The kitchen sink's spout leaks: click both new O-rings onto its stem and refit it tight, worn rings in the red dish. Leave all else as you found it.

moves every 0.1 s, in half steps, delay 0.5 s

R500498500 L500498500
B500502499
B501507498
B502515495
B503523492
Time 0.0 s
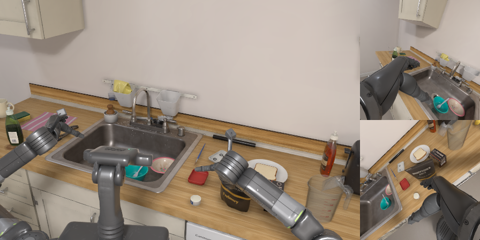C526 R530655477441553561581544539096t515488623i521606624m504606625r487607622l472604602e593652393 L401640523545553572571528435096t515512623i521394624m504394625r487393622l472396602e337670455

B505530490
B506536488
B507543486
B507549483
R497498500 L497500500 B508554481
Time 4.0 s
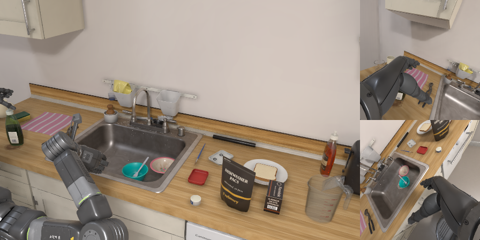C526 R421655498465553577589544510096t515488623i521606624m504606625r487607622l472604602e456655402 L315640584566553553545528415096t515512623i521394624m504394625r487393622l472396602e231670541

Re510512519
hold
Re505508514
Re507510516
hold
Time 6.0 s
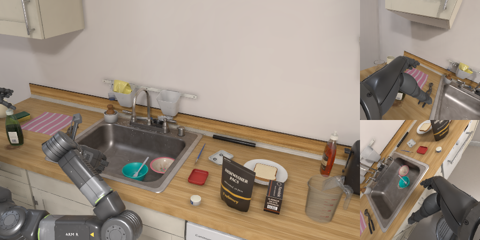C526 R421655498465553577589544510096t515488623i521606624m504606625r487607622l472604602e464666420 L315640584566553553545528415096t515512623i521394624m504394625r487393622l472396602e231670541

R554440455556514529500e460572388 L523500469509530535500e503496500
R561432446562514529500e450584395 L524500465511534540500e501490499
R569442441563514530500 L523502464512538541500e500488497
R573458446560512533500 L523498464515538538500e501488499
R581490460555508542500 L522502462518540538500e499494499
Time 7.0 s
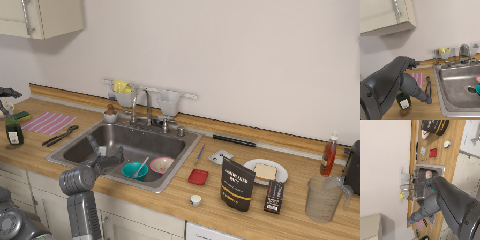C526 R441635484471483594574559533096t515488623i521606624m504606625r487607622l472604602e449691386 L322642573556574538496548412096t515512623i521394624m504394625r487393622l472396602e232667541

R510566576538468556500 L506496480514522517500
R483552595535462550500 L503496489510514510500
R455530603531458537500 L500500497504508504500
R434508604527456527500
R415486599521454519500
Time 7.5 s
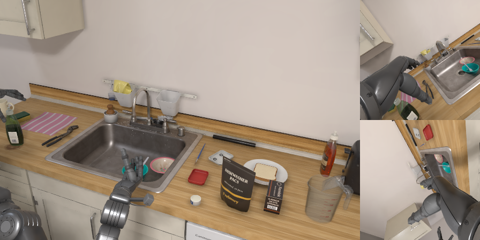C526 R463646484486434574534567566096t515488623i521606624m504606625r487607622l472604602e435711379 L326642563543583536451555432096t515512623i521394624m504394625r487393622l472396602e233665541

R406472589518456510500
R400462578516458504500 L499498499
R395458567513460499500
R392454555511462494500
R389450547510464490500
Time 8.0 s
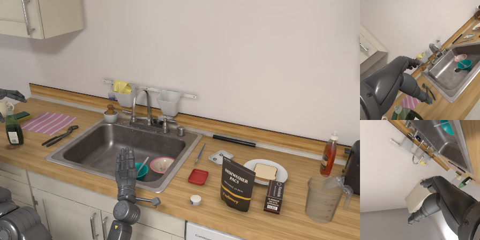C526 R458656506497411546483546587096t515488623i521606624m504606625r487607622l472604602e439729401 L328641560540584537438555443096t515512623i521394624m504394625r487393622l472396602e233664542

R386450538510466487500
R386452530510468485500
R392458521506472483500
R405466514503476483500
R431476509503484486500
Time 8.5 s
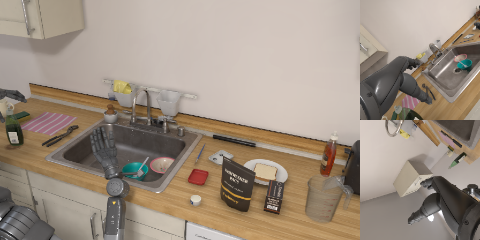C526 R429645527486405528447531579096t515488623i521606624m504606625r487607622l472604602e444733431 L328641560540584537439555443096t515512623i521394624m504394625r487393622l472396602e234664542

R456484504502490490500
R480494500
R494498497500498497500
hold
hold
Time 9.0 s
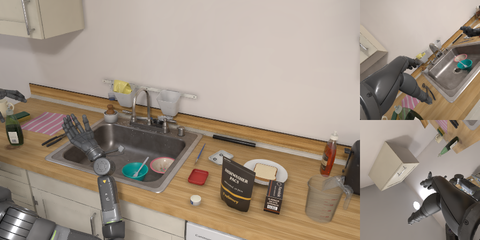C526 R402634533469406516433533566096t515488623i521606624m504606625r487607622l472604602e447726453 L327641560540584537439555443096t515512623i521394624m504394625r487393622l472396602e234664542

hold
hold
R500496497 L499498496
R500496494 L500496494
hold
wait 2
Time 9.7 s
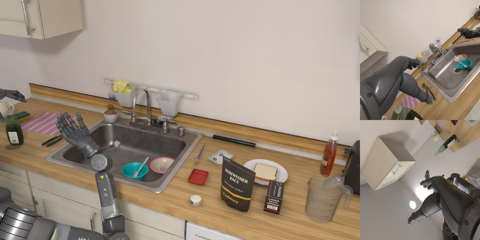C526 R398633534466407514432535564096t515488623i521606624m504606625r487607622l472604602e447724457 L327641560540584537439555443096t515512623i521394624m504394625r487393622l472396602e233664542

R497484503503502503500 L499498499
R493466507506506509500
R486438511510510519500
R479412515514514526500
R472398514514514531500
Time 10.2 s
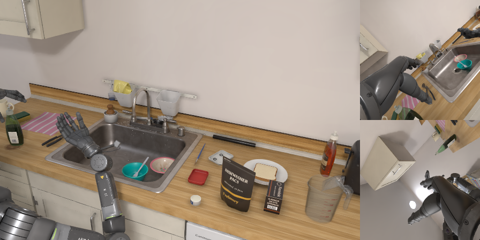C526 R398633534466407514432535564096t515488623i521606624m504606625r487607622l472604602e447724457 L327641560540584537439555443096t515512623i521394624m504394625r487393622l472396602e234664542

R467396512509510535500
R464410512497496537500
R464434515481480532500
R463458519463462528500
R462474521453452526500
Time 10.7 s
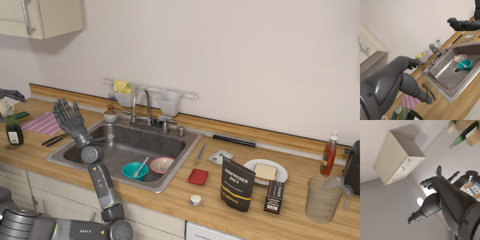C526 R396621536478403510433522571096t515488623i521606624m504606625r487607622l472604602e447718466 L327641560540584537439555443096t515512623i521394624m504394625r487393622l472396602e233664542

R463484519446448528500
R463490517442448529500
R466496511439452529500
R469502508437456530500
R473508504437462533500
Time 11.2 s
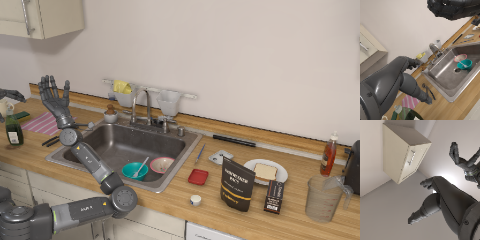C526 R387601542507403524420508559096t515488623i521606624m504606625r487607622l472604602e452690476 L327641560540584537439555443096t515512623i521394624m504394625r487393622l472396602e233664542

R476514501437468539500
R483526503446476547500
R490538507454486556500
R500550514464498566500
R508552517472506572500
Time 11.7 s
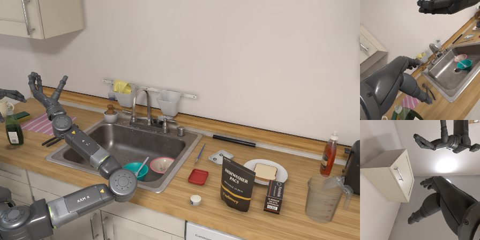C526 R378600548510428569402505519096t515488623i521606624m504606625r487607622l472604602e455668472 L327641560540584537439555443096t515512623i521394624m504394625r487393622l472396602e233664542

R511556520478512578500
R514556520479516576500
R514556520479516576500
R517558523478516578500e427560560
R518558524478516578500e427550551
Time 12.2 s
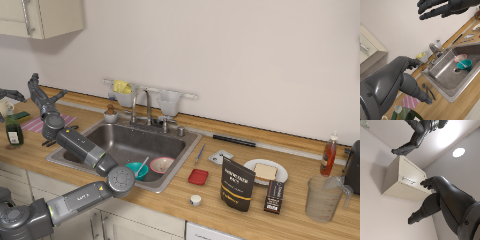C526 R375610551517472594407464507096t515488623i521606624m504606625r487607622l472604602e452668477 L327641560540584537439555443096t515512623i521394624m504394625r487393622l472396602e233664542

R520556523478516578500e427546546
R518552521479516570500e446526530
R517546517481514561500e476498515
R514532511487510544500e499484504
R511520506491506528500e500490503
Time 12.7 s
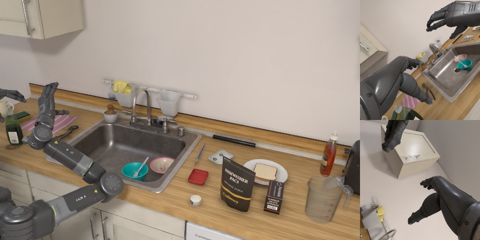C526 R379627558534512593452417528096t515488623i521606624m504606625r487607622l472604602e436689496 L327641560540584537439555443096t515512623i521394624m504394625r487393622l472396602e234664542

R506506503496504513500
hold
hold
hold
hold
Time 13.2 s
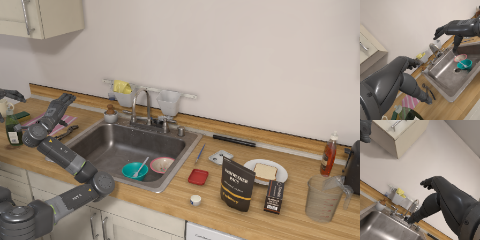C526 R383643563526548584511412547096t515488623i521606624m504606625r487607622l472604602e426694502 L327641560540584537439555443096t515512623i521394624m504394625r487393622l472396602e234664542

hold
R503498497
hold
hold
R501498496
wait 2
Re516486493
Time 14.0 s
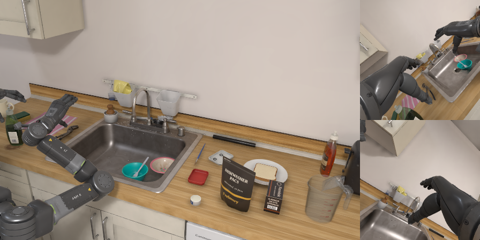C526 R383643564526550583514413548096t515488623i521606624m504606625r487607622l472604602e426693503 L327641560540584537439555443096t515512623i521394624m504394625r487393622l472396602e234664542

Re537458483
Re550436477
Re548428472
Re541426471
Re537426469
Re530426468
Re520436472
hold
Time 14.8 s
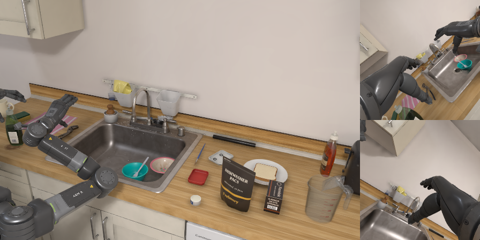C526 R383643564526550583514413548096t515488623i521606624m504606625r487607622l472604602e432685500 L327641560540584537439555443096t515512623i521394624m504394625r487393622l472396602e234664542

hold
hold
hold
hold
hold
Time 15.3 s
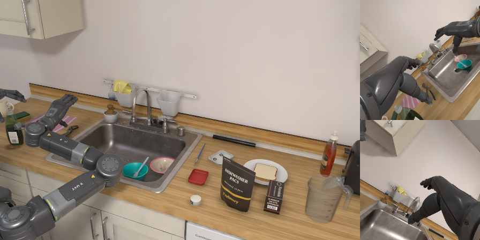C526 R383643564526550583514413548096t515488623i521606624m504606625r487607622l472604602e440666492 L327641560540584537439555443096t515512623i521394624m504394625r487393622l472396602e234664542

Ri501500500r500492501l500499501
Ri502500500m501500500r500462496l502480507
Ri502500500m502500500r502438471l505448498
Rm502500500r502448450l507438471
Rr503476452l505461452
Rl502488465
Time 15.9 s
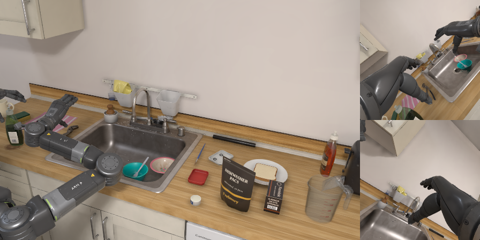C526 R383643564526550583514413548096t515488623i521606624m504606625r487606622l472604602e440666492 L327641560540584537439555443096t515512623i521394624m504394625r487393622l472396602e234664542

Rl500501484
hold
Rr500500499l500501497 B503500500
B511501500
B523502500
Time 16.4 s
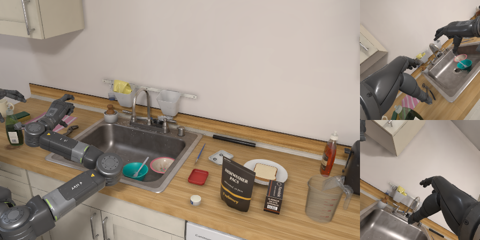C526 R383643564526550583514413548096t515488623i523606624m506606625r490540571l479537569e440666492 L327641560540584537439555443096t515512623i521394624m504394625r487393622l472396602e234664542

B535504500
B545505499
B552506499
B557506499
B556506500
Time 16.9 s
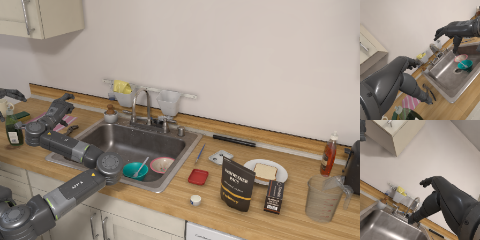C526 R384643565526549583514413547096t515488623i523606624m506606625r490540566l478539560e441666493 L328640561540583537439555443096t515512623i521394624m504394625r487393622l472396602e234664543

B554506500
B550505500
B544504499
B535503500
B523503500
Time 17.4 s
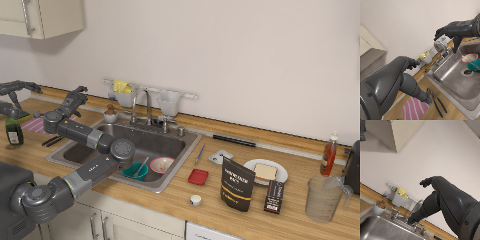C526 R392644592526550583514413548096t515488623i523606624m506606625r490540566l478539560e448666516 L336641588540584537439555443096t515512623i521394624m504394625r487393622l472396602e241664567

B511501500
hold
hold
hold
hold
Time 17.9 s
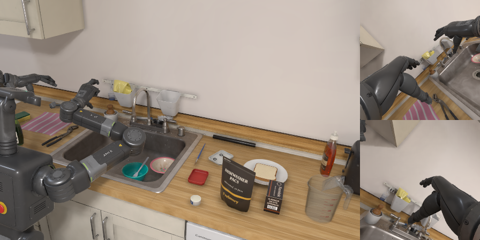C526 R399644615526550582514414548096t515488623i523606624m506606625r490540566l478539560e455665541 L342641611540584537439554443096t515512623i521394624m504394625r487393622l472396602e248664591

hold
hold
hold
hold
hold
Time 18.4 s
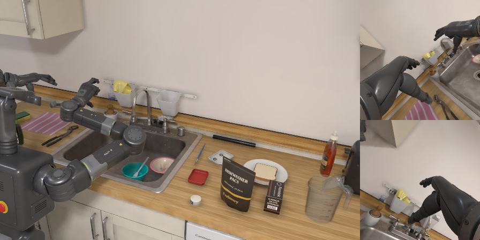C526 R399643614526550583514413548096t515488623i523606624m506606625r490540566l478539560e456665543 L342641611540584537439555443096t515512623i521394624m504394625r487393622l472396602e249664594

hold
R507506496497500494500t500504501i500493501m500496500
R513514493492502486500t500510501i500487501m500490500
R524528488486504472500t500511501i501486501m500488500
R533542482481504460500t500513500i501489500m500488500
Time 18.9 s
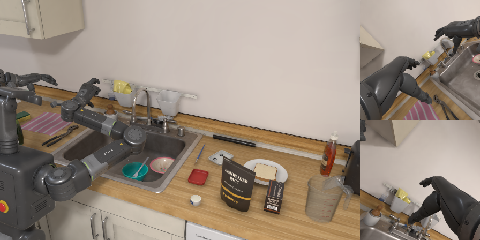C526 R399643615526550583514413548096t515488623i523606624m506606625r490540566l478539560e456666543 L343641612540584537439555443096t515512623i521394624m504394625r487393622l472396602e249664594

R541554479474506450500t500512500i500489500m500488500e533492462
R546562478470506443500t500512500i500490500m500488500e530486459
R548566478468506439500t500506500i500496500m500490500e527486459
R548568478468506439500t500504500i500497500m500495500e523490464
R550568477468508439500t500499500i500499500m501500500
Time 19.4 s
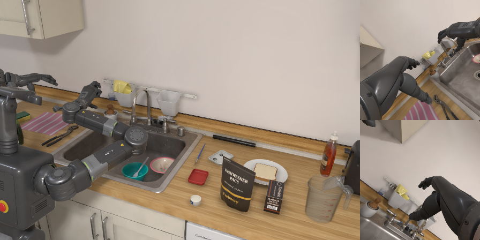C526 R402648614535551578503416554080t515499624i524591626m506595625r490540566l478539560e458665541 L343641612540584537439555443096t515512623i521394624m504394625r487393622l472396602e249664594

R548568478470508440500t500510499i499494499m500496499r500500499l501500499
R547572491470506443500t500502500i500499500m500499500r499500500
R544574508472506449500t500506500i500497500m500496500e509506492
R542578532476506456500t500498500i500502500m500501500r500500501e499512507
R536578551479504462500m500501500e490518521
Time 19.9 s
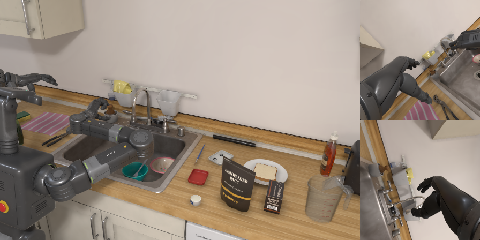C526 R416665608565544562468442574054t515511624i524581626m506581625r490540566l478539560e465663531 L343641612540584537439555443096t515512623i521394624m504394625r487393622l472396602e249664594

R535578567482502467500i500502500e484524530
R536572577486502472500e484528532
R537556578492502480500e484522530
R540542578493502487500e480516528
R543522575497500494500e486510520
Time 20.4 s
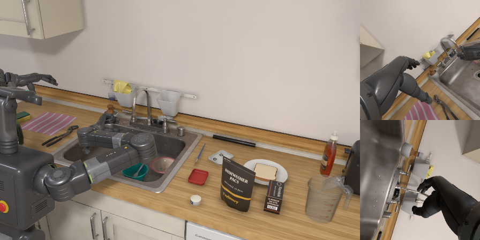C526 R428684610584521550454481586048t515516624i523578625m506579625r490540566l479539559e467664528 L343641612540584537439555443096t515512623i521394624m504394625r487393622l472396602e249664594

R549510576e487512518
R549506576e487510518
R549500576e483508520
R544500568e480508522
R539498557
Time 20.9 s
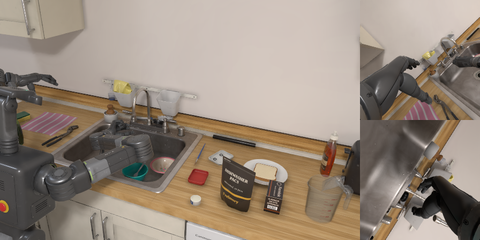C526 R437699629588509546454499589050t515514624i523579625m506579625r490540566l479539559e463670536 L343641612540584537439555443096t515512623i521394624m504394625r487393622l472396602e249664594

R525500540
R517498526
R507496510
R504494501500500500500
R500496497
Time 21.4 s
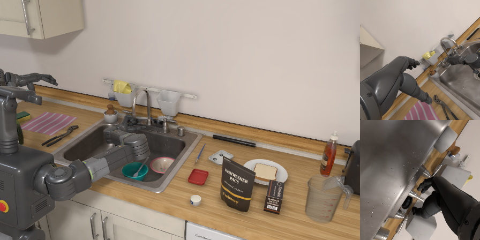C526 R450701648588508546454500589050t515514624i523579625m506579625r490540566l479539559e458672541 L343641612540584537439555443096t515512623i521394624m504394625r487393622l472396602e249664594

hold
hold
hold
R500498500
hold
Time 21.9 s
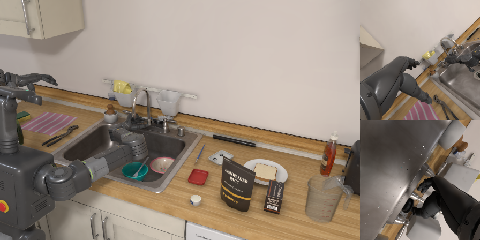C526 R453701655588509546453500588050t515514624i523579625m506579625r490540566l479539559e456674544 L343641612540584537439555443096t515512623i521394624m504394625r487393622l472396602e249664594

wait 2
R501498504500502500500t500501500i500499500m500499500
R504498513500506500500t500512499i500494499m500495499r500500499
R508498523500510500500t500502500i500498500m500498500r500501500
R512500530500516500500t500507500i500496500m500496500r500500499
R515500530500522500500t501520496i499489499m500489498r500500497l500500498
R517500526501524501500t500503500i500498500m500498500r499500500l500500501
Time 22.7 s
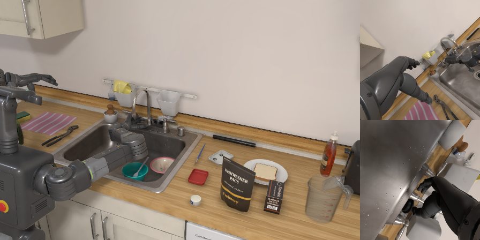C526 R453702655588509546453500588050t515514624i523579625m506579625r490540566l479539559e456674544 L343641612540584537439555443096t515512623i521394624m504394625r487393622l472396602e249664594

R514498517503522500500t500492501i501503500m500503501r500500501l500500501
R513500507500516500500t500488502i501506501
R508502503500508500500t500491501
Rt500498500
hold
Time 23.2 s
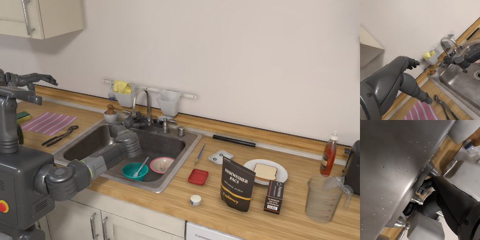C526 R457702662594509533466500594025t516530623i523569625m506570624r490540564l479539558e448676551 L343641612540584537439555443096t515512623i521394624m504394625r487393622l472396602e249664594

R499494496500500500500
R500496497t500501500
hold
Rt500503500i500497500m500497500
Rt500505500i500494500m500495500
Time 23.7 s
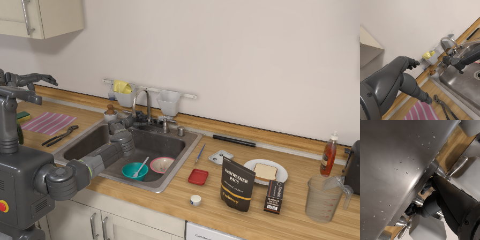C526 R458703664597509524476500597044t515516625i524575626m506575625r490540566l479539559e441678556 L343641612540584537439555443096t515512623i521394624m504394625r487393622l472396602e249664594

Rt500505500i500494500m500495500
Rt500505500i500494500m500495500
Rt500499500i500494500m500495500
Ri500494500m500495500
Ri500494500m500495500
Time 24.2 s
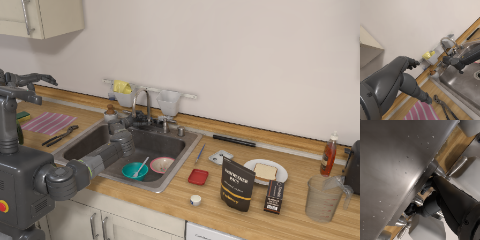C526 R458702664597509524476500597039t515519624i524573626m506574625r490540566l479539559e441678556 L343641612540584537439555443096t515512623i521394624m504394625r487393622l472396602e249664594

Ri500499500m500495500
Rm500495500
Rm500495500
Rt500503499i499496499m500499499
Rt502524494i498486496m499490495r500500499l500500499
